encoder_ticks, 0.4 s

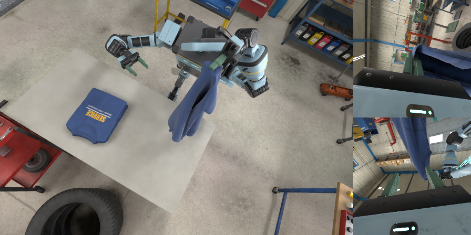R joints 85 60 -22 111 -46 45 -33, 495 -212 1269, 32 94 10, -95 32 1, 68. L joints 159 23 -58 75 -120 77 -51, 541 115 1572, 96 -28 -5, -5 0 -100, 3. Torso joints 388. Base. Camera 979 119 2043, -40 -5 -91, -45 88 15
3017,2726,1801,3306,1522,2565,1670,68,3858,2307,1394,2902,682,2924,1467,3,388,0,0,2048

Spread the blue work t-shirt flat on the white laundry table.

3039,2789,1728,3388,1407,2453,1784,62,3862,2261,1357,2881,631,2931,1511,1,388,0,0,2048
